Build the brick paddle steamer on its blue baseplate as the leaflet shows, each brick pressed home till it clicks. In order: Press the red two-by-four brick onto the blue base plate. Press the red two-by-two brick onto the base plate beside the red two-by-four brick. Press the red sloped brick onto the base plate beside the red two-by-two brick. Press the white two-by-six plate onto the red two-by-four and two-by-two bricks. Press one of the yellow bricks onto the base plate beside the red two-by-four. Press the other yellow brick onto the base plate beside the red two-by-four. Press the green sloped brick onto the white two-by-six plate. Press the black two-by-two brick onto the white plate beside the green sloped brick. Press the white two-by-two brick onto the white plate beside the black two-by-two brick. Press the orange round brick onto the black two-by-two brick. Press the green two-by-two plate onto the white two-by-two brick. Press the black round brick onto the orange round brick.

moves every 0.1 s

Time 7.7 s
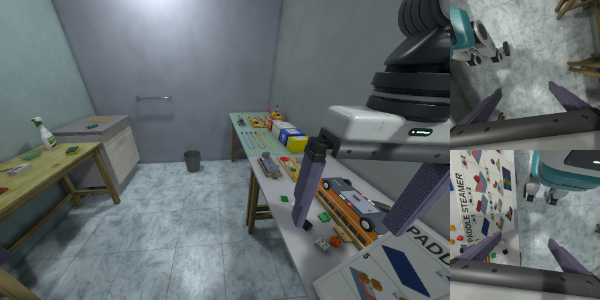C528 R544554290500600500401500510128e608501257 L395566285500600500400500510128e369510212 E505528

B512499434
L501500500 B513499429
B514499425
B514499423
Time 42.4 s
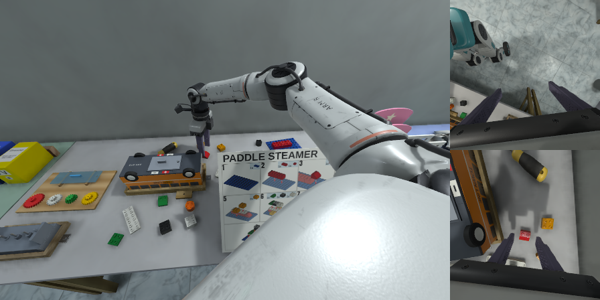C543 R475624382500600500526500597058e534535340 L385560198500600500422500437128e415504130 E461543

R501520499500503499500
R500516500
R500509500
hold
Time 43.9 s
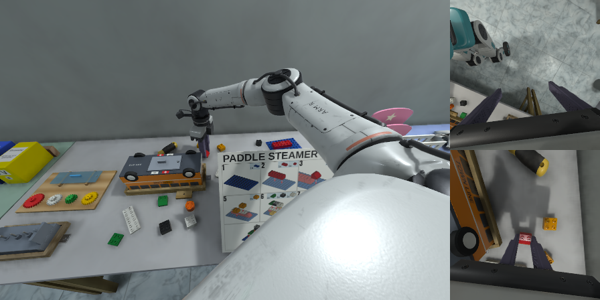C543 R476628382500600500529500596030e533538340 L385560198500600500422500437128e415504130 E461543

R513467503500498501500
R526465504500495500500
R540472506499494500500
R548482508499494500500
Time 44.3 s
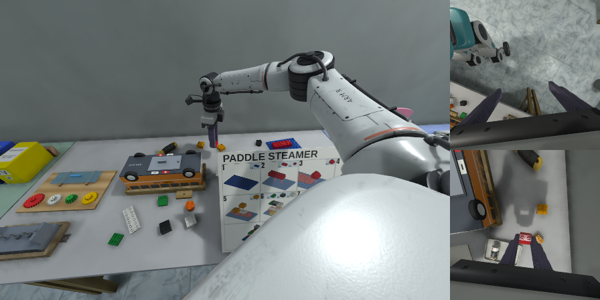C543 R489615384499600500523500597030e546530341 L385560198500600500422500437128e415504131 E461543

R552491509499493500500e541492498
R553495509500493499500
R553498510500494499500
R553500510500494499500
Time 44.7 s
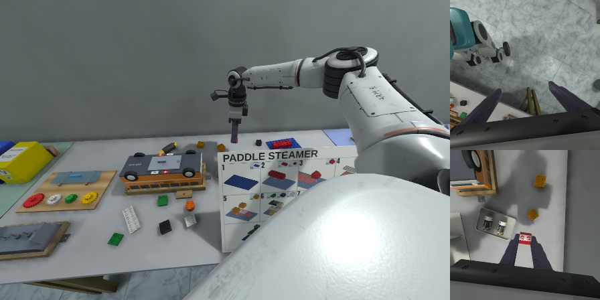C543 R510613388499600500514500599030e565528339 L385560198500600500422500437128e415504131 E461543

R553502509500494500500
R553502509499494500500
R553501510499494499500
R553501510500494499500
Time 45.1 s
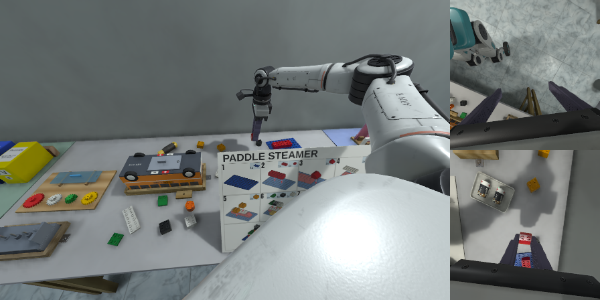C543 R533613392499600500504500600030e579530334 L385560198500600500422500437128e415504130 E461543

R553501509500494499500
R553502509500494500500
R552502510500494500500e518503489
R553503510500494499500e514503491
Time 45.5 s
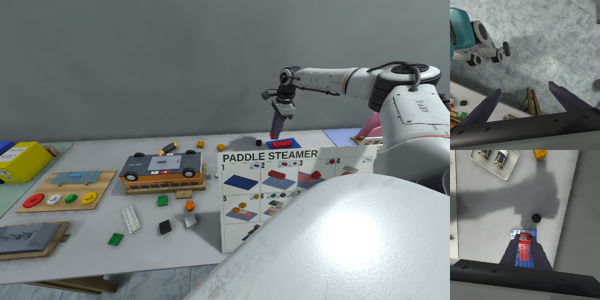C543 R560614397499600500493500600030e589533329 L385560198500600500422500437128e415504130 E461543

R552504510501493499500e511504494
R552507509500493500500e507503495
R547510508500494500500e503504498
R539513508501494499500
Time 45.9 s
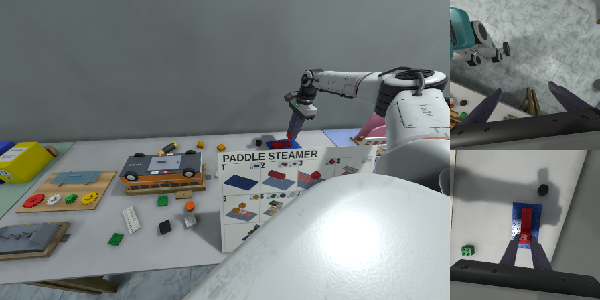C543 R582618400499600500484500599030e592535328 L385560198500600500422500437128e415504130 E461543

R526514505501494499500
R513513503500495499500
R505507502
R501502500
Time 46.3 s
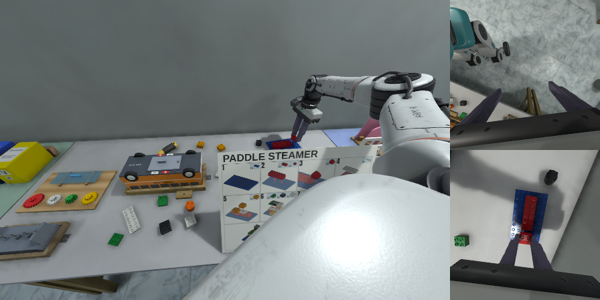C543 R587622401500600500478500598030e591537329 L385560198500600500422500437128e415504130 E461543

hold
R500500500
R499501501
R499506501
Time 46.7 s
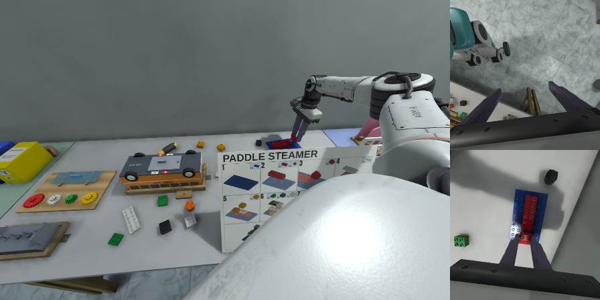C543 R587623401500600500478500598030e591537329 L385560198500600500422500437128e415504130 E461543

R499511501
R499512500
R499511500
R498508500
